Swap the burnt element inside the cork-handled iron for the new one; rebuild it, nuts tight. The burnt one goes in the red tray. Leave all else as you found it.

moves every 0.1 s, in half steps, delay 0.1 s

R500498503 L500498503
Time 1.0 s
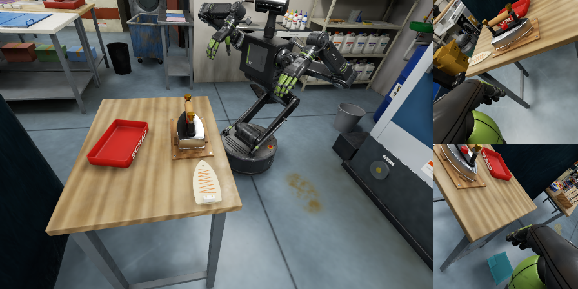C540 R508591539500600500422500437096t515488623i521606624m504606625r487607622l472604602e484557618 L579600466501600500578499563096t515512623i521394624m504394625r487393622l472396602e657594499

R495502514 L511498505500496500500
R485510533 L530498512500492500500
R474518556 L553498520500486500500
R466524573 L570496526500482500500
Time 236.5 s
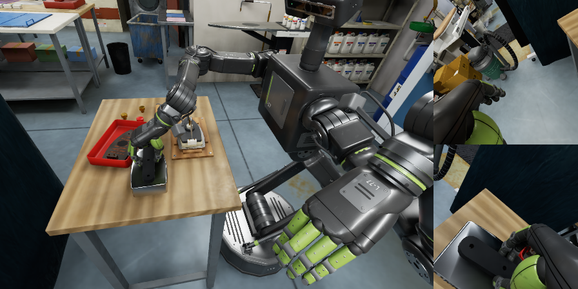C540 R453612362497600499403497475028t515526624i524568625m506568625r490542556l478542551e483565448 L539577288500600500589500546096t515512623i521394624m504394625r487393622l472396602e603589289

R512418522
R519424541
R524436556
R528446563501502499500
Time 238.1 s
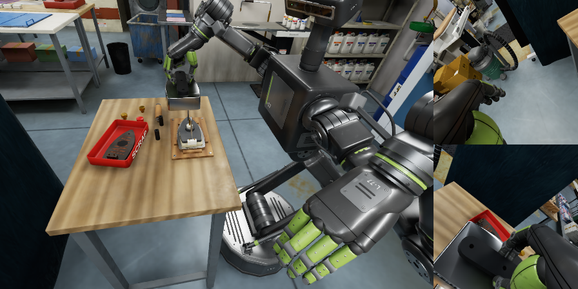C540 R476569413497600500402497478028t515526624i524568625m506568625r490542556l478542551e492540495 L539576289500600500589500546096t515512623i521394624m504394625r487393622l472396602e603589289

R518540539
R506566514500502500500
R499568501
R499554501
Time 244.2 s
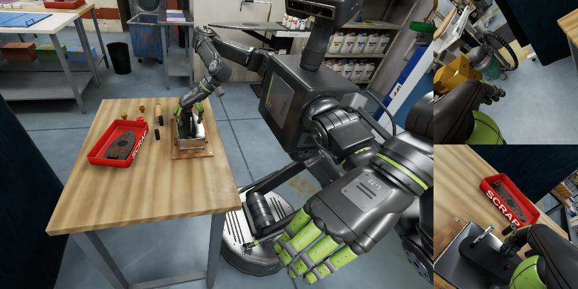C540 R479617419498600501402498479052t515513625i524579625m506580625r490540565l479539560e485563499 L539577289500600500589500546096t515512623i521394624m504394625r487393622l472396602e603589289

R499474501500500503500t501505499
R499444501t500502499
R499416501t500498500
R496400504t499497500
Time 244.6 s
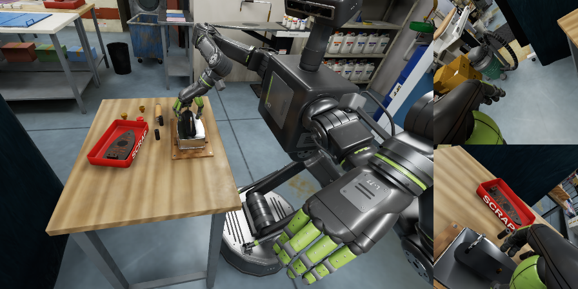C540 R478607419497600501402497479048t516517624i524579625m506580625r490540565l479539560e486558500 L539577289500600500589500546096t515512623i521394624m504394625r487393622l472396602e603589289

R480410512
R459434522
R434482531500500497500
R419526538
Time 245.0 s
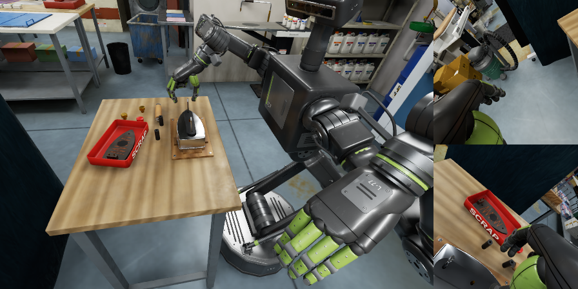C540 R470593423498600501402498479050t515514624i524579625m506580625r490540565l479539560e490554505 L539577289500600500589500546096t515512623i521394624m504394625r487393622l472396602e603589289

R412550543
R413554541
R414554540
R414554540497500500500
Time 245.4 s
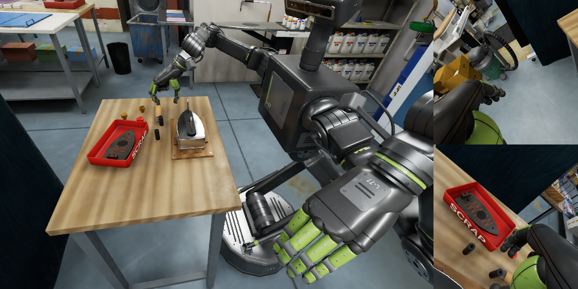C540 R451605431499600501402499479050t515514624i524579625m506580625r490540565l479539560e491564512 L539576289500600500589500546096t515512623i521394624m504394625r487393622l472396602e603589289

R414554540
R416554541500500500500e500524506
R416552541
R421548538
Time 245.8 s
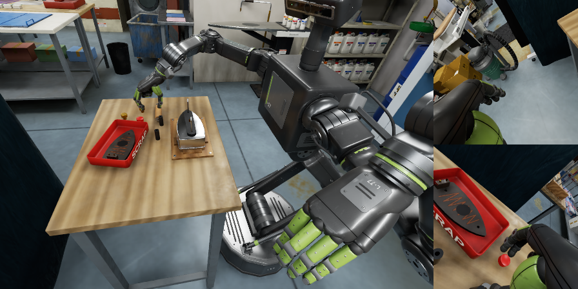C540 R432616439500600501402500478050t515514624i524579625m506580625r490540565l479539560e491570514 L539577289500600500589500546096t515512623i521394624m504394625r487393622l472396602e603589289

R435540529
R454530522
R476516513
R493502504
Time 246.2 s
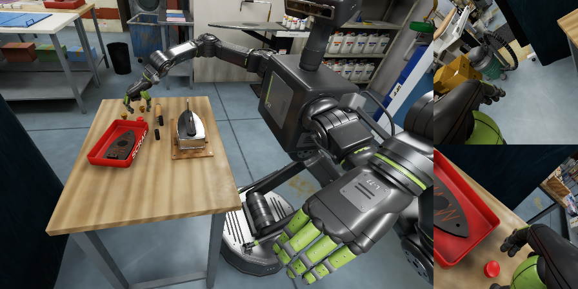C540 R421623444500600501402500479050t515514624i524579625m506580625r490540565l479539560e490573513 L539577289500600500589500546096t515512623i521394624m504394625r487393622l472396602e603589289

hold
R503496500499500499500
hold
hold
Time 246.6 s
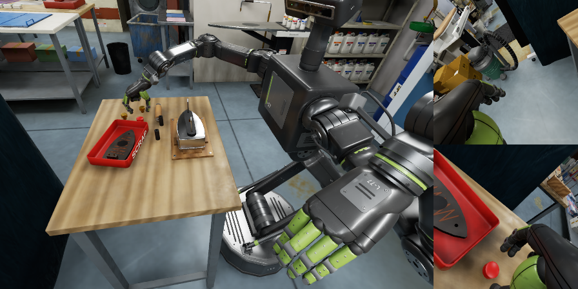C540 R421623444500600500402500478050t515514624i524579625m506580625r490540565l479539560e490573513 L539577289500600500589500546096t515512623i521394624m504394625r487393622l472396602e603589289

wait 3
R501498501
hold
hold
R497520503499502501500t500505500i500498500m500498500
R493540504t501518497i499492499m500491498r500501498l500501498
R494544503t501508499i499496500m500496499r500501500l500500499
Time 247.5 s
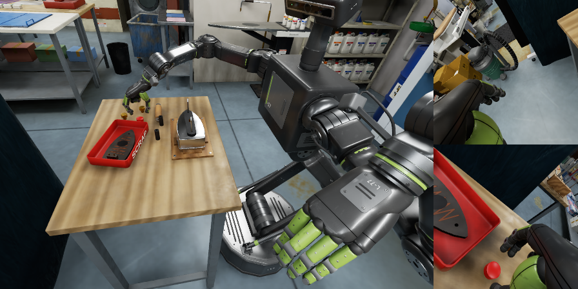C540 R420628444500600500402500479040t515521624i524576625m506577625r490540565l479539559e490575513 L539577289500600500589500546096t515512623i521394624m504394625r487393622l472396602e603589289

R497534503t502519496i499489499m500490498r500501498l500500498
R501526501t499491502i501503501m500503501r500500502l500500501
R501518501
Rt499484502
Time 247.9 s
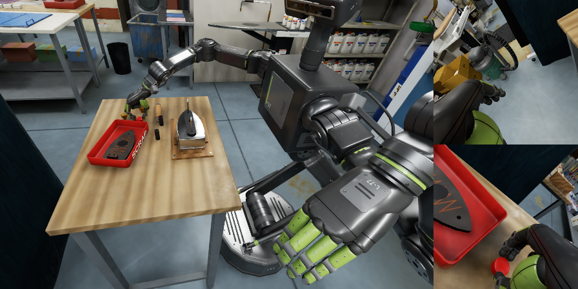C540 R420634444500600500402500479037t515522624i524574625m506575625r490540566l478539559e489578512 L539577289500600500589500546096t515512623i521394624m504394625r487393622l472396602e603589289

Rt500494500i500502500
Rt500499500
hold
Rt500507500i500494500m500495500
Rt500513500i500488500m500488500
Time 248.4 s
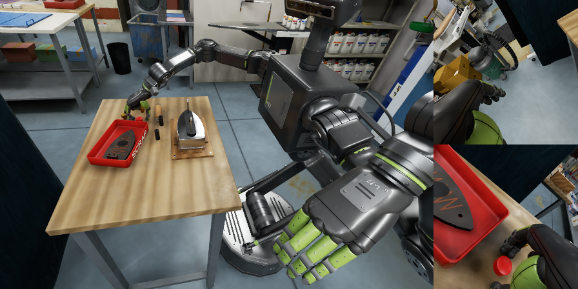C540 R420634444500600500402500479042t515519624i524575625m506575625r490541566l478539559e489578512 L539577289500600500589500546096t515512623i521394624m504394625r487393622l472396602e603589289

Rt500512500i500488500m500488500
Rt500502500i500498500m500498500
Rt501505498i499498499m500499499r500500499l501500499
Rt501514496i499494498m500495498r500500497l501500497
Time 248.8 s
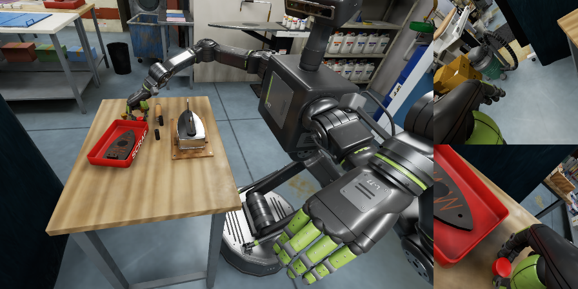C540 R420634444500600500402500479025t515527624i524567625m506568625r490541566l478539559e489578512 L539577289500600500589500546096t515512623i521394624m504394625r487393622l472396602e603589289

Rt502520494i499490497m500491497
Ri499490497r500500497l501500497
Ri498489497m500490496r500500497
Rr500500497l500500498
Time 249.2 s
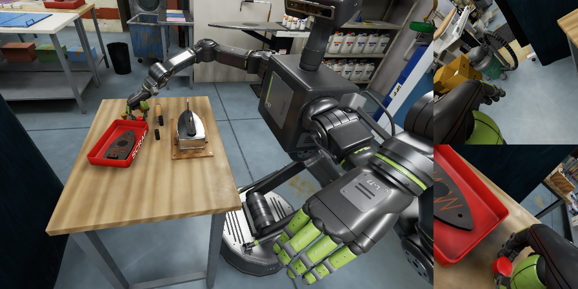C540 R420634444500600500402500479021t515530624i524565625m506566625r490540562l479539556e489578512 L539577289500600500589500546096t515512623i521394624m504394625r487393622l472396602e603589289

Rt502518494r500500497l500500498
Rr500500497l500500498
R501492501
R501484501i499490497r500501498l500501498
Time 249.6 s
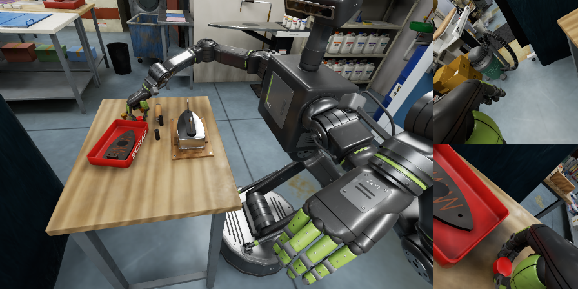C540 R420634444500600500402500479021t515530624i523565625m506566624r490540559l479539553e489578512 L539577289500600500589500546096t515512623i521394624m504394625r487393622l472396602e603589289

R501476501
R501474501
R501480501t501518494r499501499l500501499
hold
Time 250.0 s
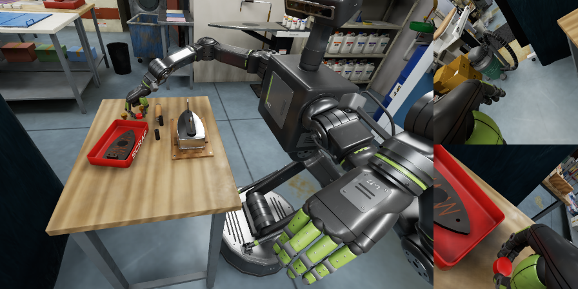C540 R420629444500600500402500479021t515530624i524565625m506566625r490541557l479541552e490576512 L539577289500600500589500546096t515512623i521394624m504394625r487393622l472396602e603589289

R500498503
Rr500501499l500501500
hold
hold
R506472500
